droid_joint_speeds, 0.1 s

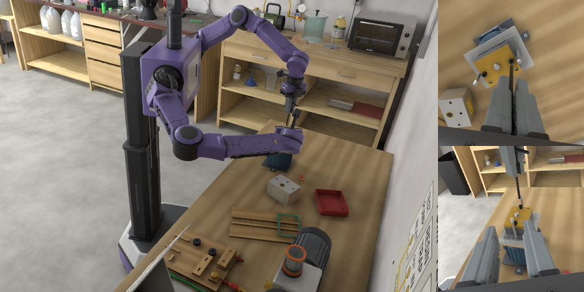R joints 64 60 114 86 124 82 -107, 540 -179 267, -3 95 -31, 100 3 0, 29. L joints 132 -6 35 71 134 79 139, 553 12 263, 0 1 -100, 84 54 0, 8. Torso joints 788. Base. Camera 451 -1417 934, -11 84 -53, 98 17 6

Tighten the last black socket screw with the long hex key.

[0.00, 0.00, 0.00, 0.00, 0.00, 0.00, 0.00, 0.69, -0.06, -0.01, -0.01, 0.06, 0.00, -0.13, 0.08, 1.00, -0.001, 0.000, 0.000, 0.00]
